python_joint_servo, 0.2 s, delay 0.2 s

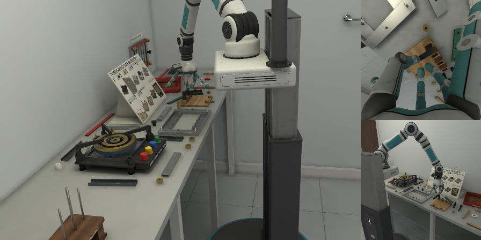R joints 61 47 104 0 30 39, 316 -453 107, 0 0 -100, -18 -98 0, 19, tips 0 -18 147, 112 -37 129, 10 14 147, -10 14 146, -111 -36 131. Torso joints 869. Base. Camera 146 1563 735, 11 -92 -37, -99 -8 -8
arm.servo_j([1.058, 0.812, 1.807, 0.004, 0.518, 0.687])
arm.gripper.move(0.019)
arm.move_thumb(0.000, -0.018, 0.147)
arm.move_index(0.112, -0.037, 0.129)
arm.move_middle(0.010, 0.014, 0.147)
arm.move_ring(-0.010, 0.014, 0.146)
arm.move_little(-0.111, -0.036, 0.131)
torso.move(0.869)
base.move(0.000, 0.000, 0.000)

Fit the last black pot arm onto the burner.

arm.servo_j([1.057, 0.815, 1.809, 0.004, 0.513, 0.689])
arm.move_thumb(0.000, -0.017, 0.146)
arm.move_index(0.113, -0.037, 0.129)
arm.move_middle(0.010, 0.013, 0.146)
arm.move_little(-0.114, -0.037, 0.128)
